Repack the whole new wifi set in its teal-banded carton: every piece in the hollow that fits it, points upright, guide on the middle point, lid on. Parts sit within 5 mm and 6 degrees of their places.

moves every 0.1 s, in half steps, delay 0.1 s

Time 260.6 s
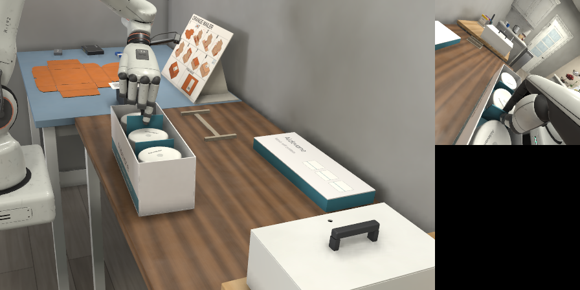C524 R456626574493599489522491403000t521555676i523574678m509564589r486561580l469559572e395517538

hold
hold
hold
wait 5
R500492500t503513495
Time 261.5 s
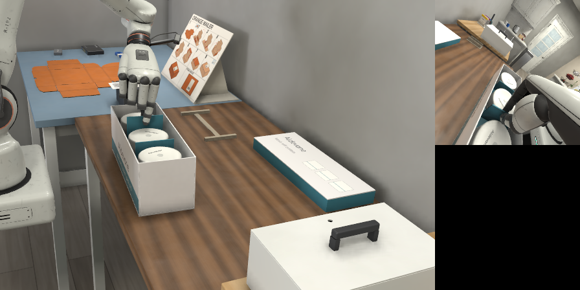C524 R456626574493599489522491403000t521556676i523574678m509564589r486561580l469559572e394517538

R498486500
R498488500
hold
hold
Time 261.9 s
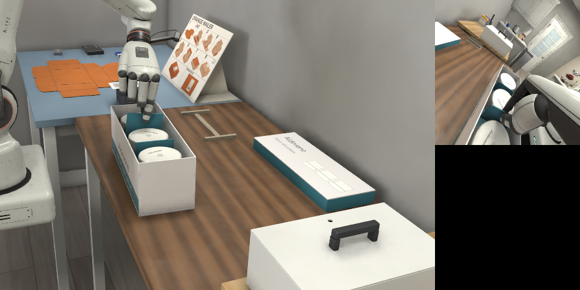C524 R456624575493599489522491403000t522555676i523574678m509564589r486561580l469559572e394517538

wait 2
R500500496
R500504496
R500506494
R500504494
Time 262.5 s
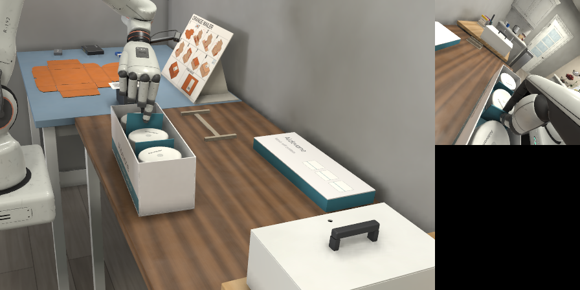C524 R456625575493599489522491403000t522555676i523574678m509564589r486561580l469559572e394517538

R500504496
R500504496
hold
hold
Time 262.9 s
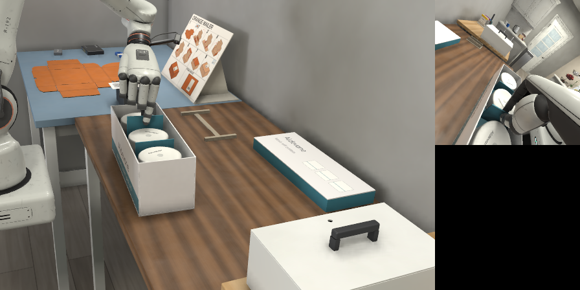C524 R456626574493599489522491403000t522555676i523574678m509564589r486561580l469559572e395517538

hold
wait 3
R498500498
hold
hold
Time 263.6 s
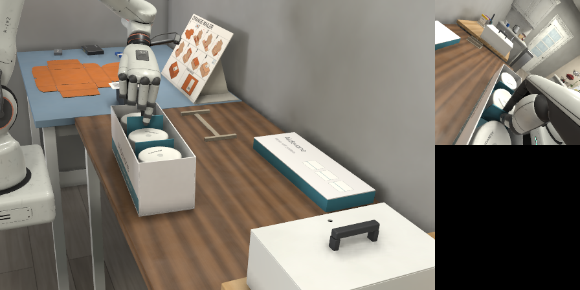C524 R456626574493599489522491403000t522555676i523574678m509564589r486561580l469559572e394517538

hold
R500494498
R500488500
R498488504
R498492506
